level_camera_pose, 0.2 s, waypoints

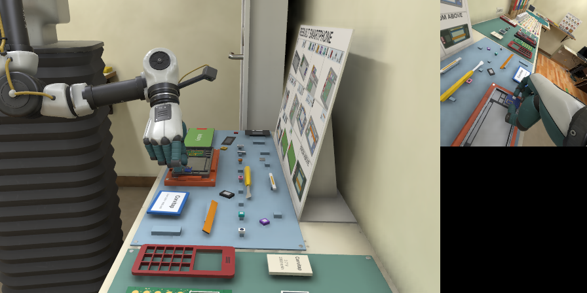R -75 287 662, 20 98 -1, -4 0 -100, 10, tips 18 29 107, 18 64 108, 6 44 65, -10 42 58, -22 40 53. Base. Camera 1132, 0 34 94, 100 0 0
R481572415520598499496500400010t500500500i500500500m500500500r500500500l500500500 B500500500

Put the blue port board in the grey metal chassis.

R481572416520598499495500400006t500502499i500496498m500500501
